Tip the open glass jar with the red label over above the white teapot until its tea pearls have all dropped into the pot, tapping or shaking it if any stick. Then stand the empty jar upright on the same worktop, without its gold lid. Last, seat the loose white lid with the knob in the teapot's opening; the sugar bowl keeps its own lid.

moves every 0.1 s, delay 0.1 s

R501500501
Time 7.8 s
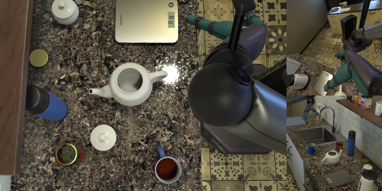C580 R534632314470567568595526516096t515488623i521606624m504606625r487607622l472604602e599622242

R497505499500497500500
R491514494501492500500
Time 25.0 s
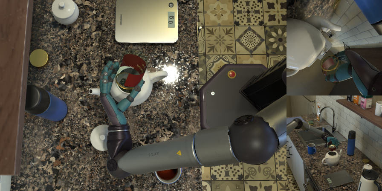C580 R487709304554495584416501555068t520511628i525594627m501594631r487607622l472604602e555660261

R490493483479500516500
R490494483479500516500e502476510
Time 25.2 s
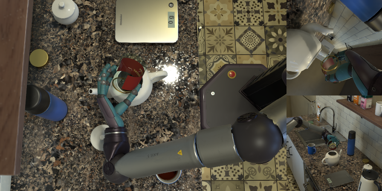C580 R485709302554510583416500554068t520511628i525594627m501594631r487607622l472604602e555657262

R490494483479500516500
R490495483479500516500
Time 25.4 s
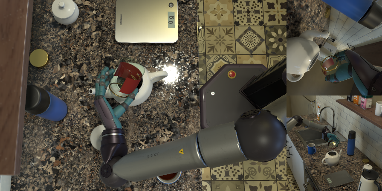C580 R484709299553524582416499554068t520511628i525594627m501594631r487607622l472604602e556653263

R491496483478500516500
R491497483479500516500
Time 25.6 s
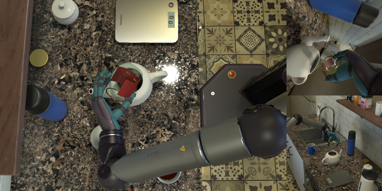C580 R482708296550537578416498555068t520511628i525594627m501594631r487607622l472604602e556649265

R491497483478500516500
R490497483479500516500
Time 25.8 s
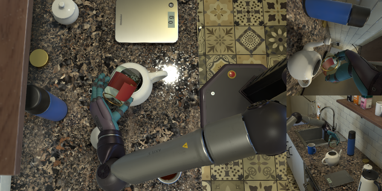C580 R480709293546551573416497555068t520511628i525594627m501594631r487607622l472604602e557644266

R490497483478500516500
R490498483479500516500
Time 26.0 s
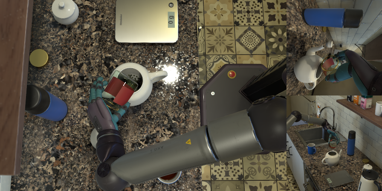C580 R478709290541562566417497555068t520511628i525594627m501594631r487607622l472604602e558640268

R491499482478500516500
R491499482479500516500
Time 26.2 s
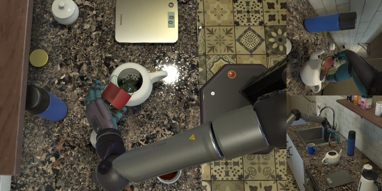C580 R476709287535573558417496556068t520511628i525594627m501594631r487607622l472604602e559636269

R490500482479500516500
R490500482479500516500
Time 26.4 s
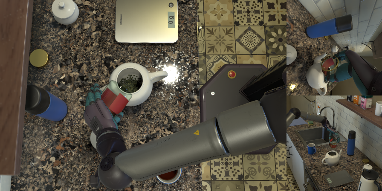C580 R474710283529582549417496556068t520511628i525594627m501594631r487607622l472604602e561632271

R490501482478500516500
R490501482478500516500
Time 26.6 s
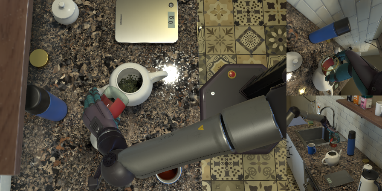C580 R472711280521589539418495557068t520511628i525594627m501594631r487607622l472604602e562629272

R490502482478500516500e507483514
R489503481478500516500
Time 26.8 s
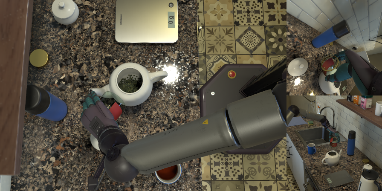C580 R470711277513595528418495557068t520511628i525594627m501594631r487607622l472604602e564626274

R489503481479500515500
R489503480479500516500
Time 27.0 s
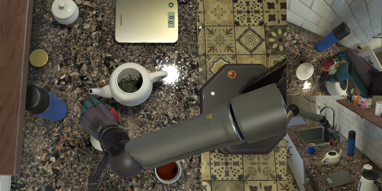C580 R468712273505599516419495558068t520511628i525594627m501594631r487607622l472604602e565623276

R489505479479500516500
R489506479478500516500
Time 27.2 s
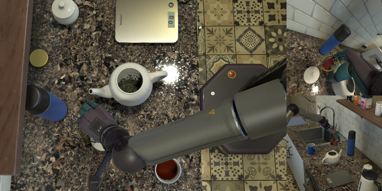C580 R466713270497600505419495558068t520511628i525594627m501594631r487607622l472604602e566621278

R488507478478500516500
R488508478478500515500
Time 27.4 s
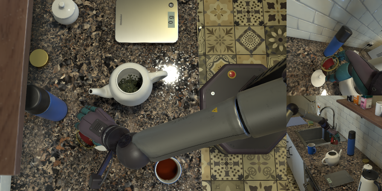C580 R463714266488599493419495559068t520511628i525594627m501594631r487607622l472604602e567620278

R487508477479500516500
R486510476479500516500
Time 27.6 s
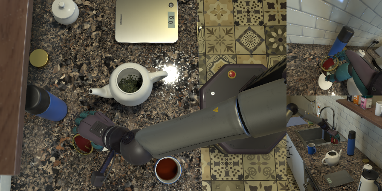C580 R461716262480596481420495560068t519511628i525594627m501594631r487607622l472604602e567620277

R485512475479500516500
R485514473478500516500
